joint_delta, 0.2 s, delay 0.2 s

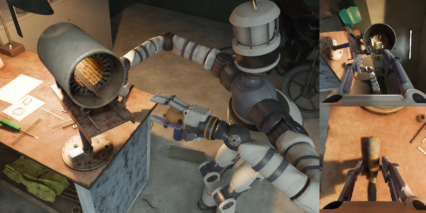R joints 123 55 75 86 98 67 -27, 532 -292 27, 24 18 -96, 82 -56 10, 48. L joints -38 110 -91 125 85 21 104, 465 109 372, 67 -74 -6, -14 -20 97, 55. Torso joints 376. Camera 660 645 885, -26 -70 -66, -95 31 4

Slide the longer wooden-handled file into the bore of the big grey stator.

R495499498500497492501460
